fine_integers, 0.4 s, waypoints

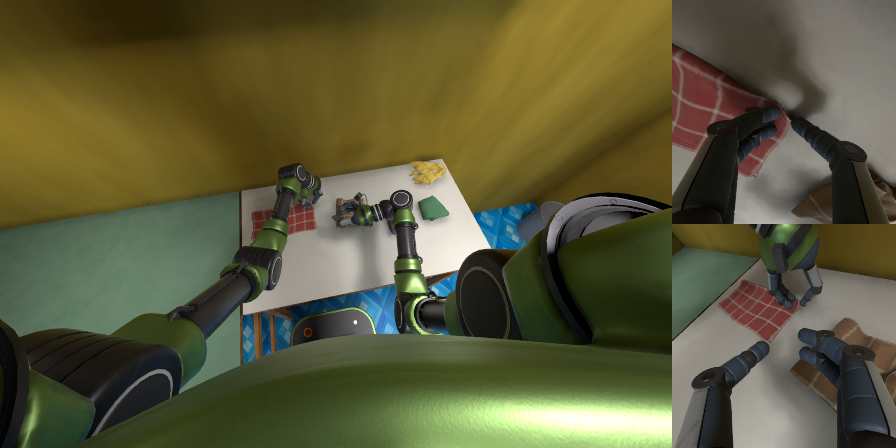R 509 -106 106, 50 66 -56, 68 -70 -22, 32, tips 0 -25 145, 12 24 147, -12 24 147. L 633 -4 19, -2 10 -99, 40 -91 -10, 13, tips 0 17 145, 12 -12 147, -12 -15 146. Base. Head -11 63. Camera 95 -13 853, 44 -9 -89, -19 -98 0
50863,-10648,10636,-22633,-7615,-10460,3185,0,-2499,14535,1151,2378,14687,-1151,2415,14650,63298,-419,1870,-29750,-6257,-66,1349,0,1695,14549,1151,-1249,14676,-1152,-1479,14637,0,0,0,-1917,10984

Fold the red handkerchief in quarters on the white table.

50888,-10635,10634,-22635,-7615,-10458,3228,0,-2600,14501,1151,2396,14727,-1152,2353,14695,63020,121,1782,-29448,-6176,73,0,0,937,14554,1151,-369,14685,-1151,-864,14639,0,7,5,-1933,10984
